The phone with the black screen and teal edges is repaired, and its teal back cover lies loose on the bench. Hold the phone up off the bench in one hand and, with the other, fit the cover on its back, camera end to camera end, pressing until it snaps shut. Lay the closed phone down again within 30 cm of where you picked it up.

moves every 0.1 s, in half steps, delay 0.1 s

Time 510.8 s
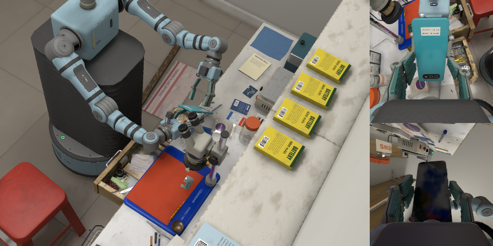C555 R547906541573508568433526569075e458904538 L553894553475570434429533562078e523877625

R482498477462486485500 L532478562
R482494473448484481500 L532480560
R481490468439480477500 L531484556
R480488464437478477500 L521488542
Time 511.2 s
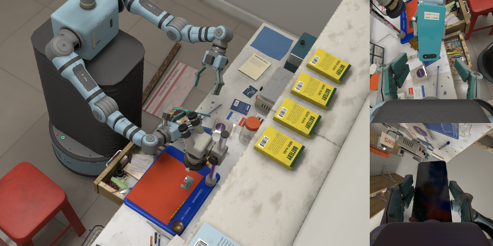C555 R544906536568518571431549554075e459898534 L559890565475570433429534562095e528877632

R477486457436476481500 L513494529
R470486450436476483500 L506498513
R462486441437476487500 L501498504
R451488429437476489500
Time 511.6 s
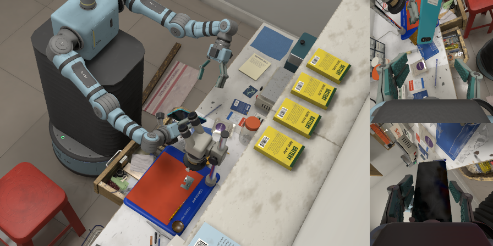C555 R539904527561541568435575512075e460886529 L562888571475570433429533562095e530876635

R441490417434476493500
R431494405436480497500
R424496398437484501500
R421500393438490504500
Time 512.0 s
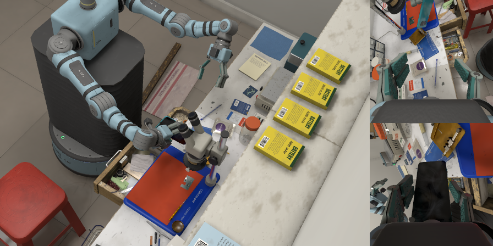C555 R527902510554566552442574466075e457877524 L562888571475570433429533562095e530876635

R421506393442496506500
R423512391442502506500
R427516392440506506500
R441522396437508501500
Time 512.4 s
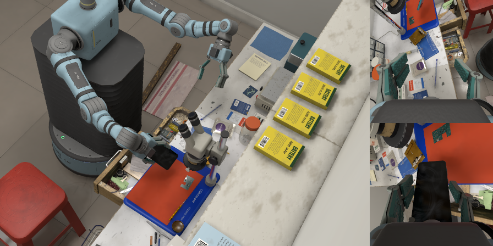C555 R511903488549584522442551436075e449880519 L562888571475570433429533562095e530876635

R459526406436508495500
R489532423438506485500
R516538444443504476500
R542540469452500469500
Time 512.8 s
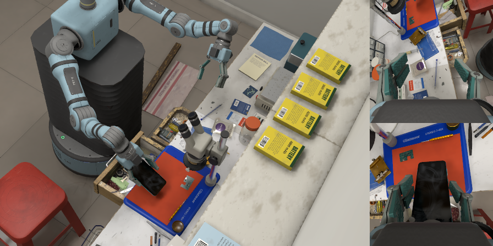C555 R502908468552583481440521423075e439892517 L562888571475570434429533562095e530876635

R555542487463498465500
R551544499477496470500
R540548503486498477500
R524544504492498486500
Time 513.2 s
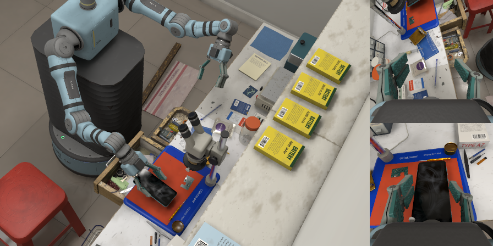C555 R512918463568563462444511418075e433906523 L562888571475570434429533562095e530876635

R512538502
R504524503
R502512502
R500504502
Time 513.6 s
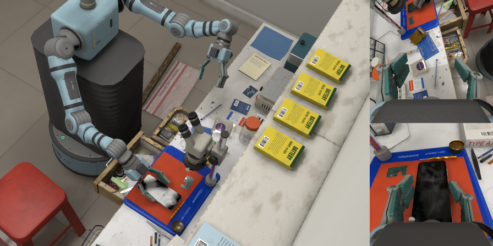C555 R515925463572557460445511417075e432910526 L562888571475570434429533562095e530876635

hold
hold
R500504502500500500520
hold
hold
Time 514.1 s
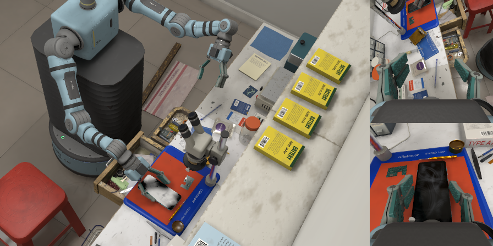C555 R515926463572557460445512417076e432910526 L562888571475570433429533562095e530876635

hold
hold
hold
R500496502
R498490502
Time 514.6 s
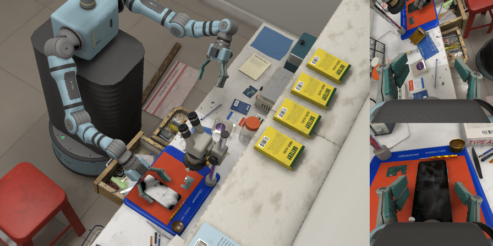C555 R515926464572557460445512417095e432911526 L562888571475570434429533562095e530876635

R491478505
R482464509
R471454515
R460446521
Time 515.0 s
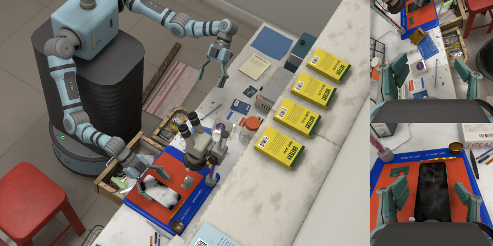C555 R513922465572557460445512417095e430910525 L562888571475570434429533562095e530876635

R453444526
R452446528
R459456523
R471470517
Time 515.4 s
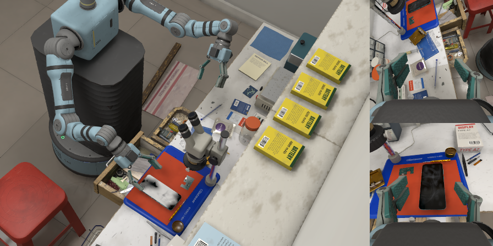C555 R504911470572557460445512418095e420909522 L562888571475570434429533562095e530875635

R482482509502500500500
hold
R498498502
hold
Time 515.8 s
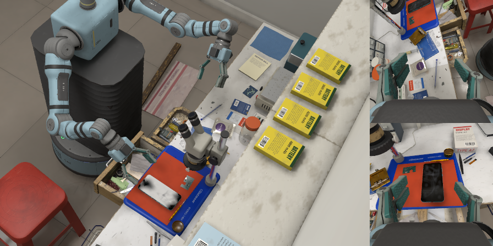C555 R500906472572557460444512418095e415907520 L562888571475570434429533562095e530876635

hold
hold
hold
hold
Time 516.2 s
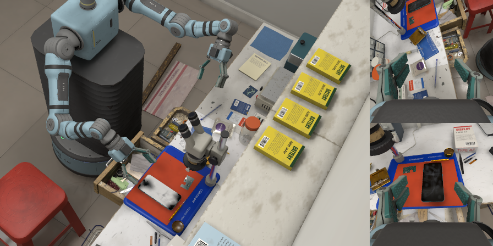C555 R500906472572557460445512418095e415907520 L562888571475570434429533562095e530876635

hold
hold
hold
hold
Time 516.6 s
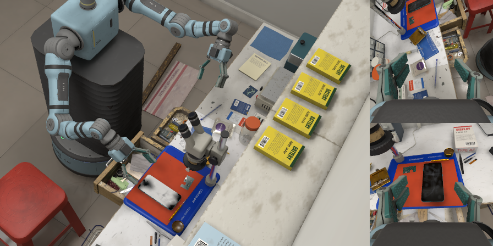C555 R500906472572557460445512418095e415907520 L562888571475570434429533562095e530876635

done
